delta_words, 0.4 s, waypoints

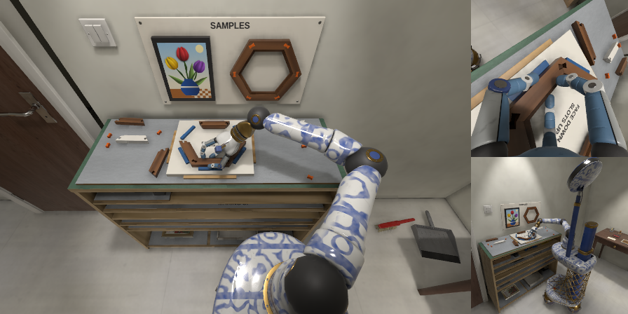R -102 604 470, -70 71 -11, -35 -21 91, 36, tips 0 -28 146, 18 10 144, -25 15 147. Base. Head 0 52. Camera 662, 0 78 62, 100 0 0

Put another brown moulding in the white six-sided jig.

R down 1 tipaway 0 open 6t500497500i503502500m497501500 E499500
